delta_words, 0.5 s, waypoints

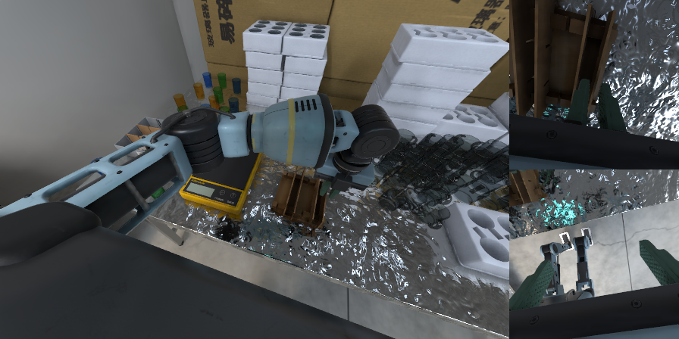R 303 149 28, 0 100 0, 95 0 -31, 110. L 199 402 237, -1 100 0, 94 1 -35, 14. Base. Head 18 52. Camera 472, 0 79 62, 100 0 0

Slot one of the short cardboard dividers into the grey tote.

R right 0 L down 19 tipaway 0 B500500500
